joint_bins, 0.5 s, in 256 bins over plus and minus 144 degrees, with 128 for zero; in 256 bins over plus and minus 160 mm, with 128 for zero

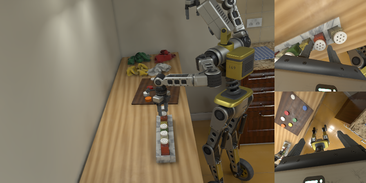R joints 155 9 -124 54 151 -115 39, 390 -103 519, 0 0 -100, 0 -100 0, 110. L joints 83 141 -87 114 -86 86 -18, 82 573 127, 0 0 -100, 15 -99 0, 50. Torso joints 471. Base. Camera -936 1505 974, 72 -54 -45, -64 -75 -13

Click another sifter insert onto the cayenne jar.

128 128 128 128 128 128 128 255 128 128 129 128 129 129 128 116 128 128 128 128
